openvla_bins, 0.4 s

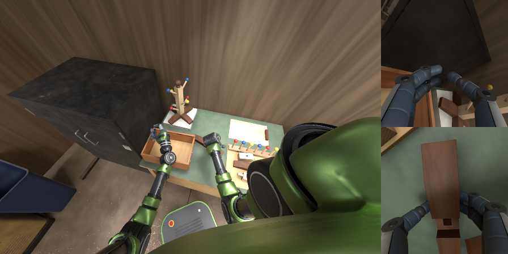R 163 149 954, 1 54 84, -60 68 -43, 39, tips 0 -27 144, 12 29 147, -12 29 147. L -233 10 820, -62 -47 63, 41 -88 -24, 10, tips 0 14 145, 12 -13 147, -12 -13 147. Camera 882, 0 -60 -80

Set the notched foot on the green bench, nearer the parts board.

128 130 131 128 128 128 48 128 128 128 128 128 128 128 128 128 128 128 128 128 128 128 20 128 128 128 128 128 128 128 128 128
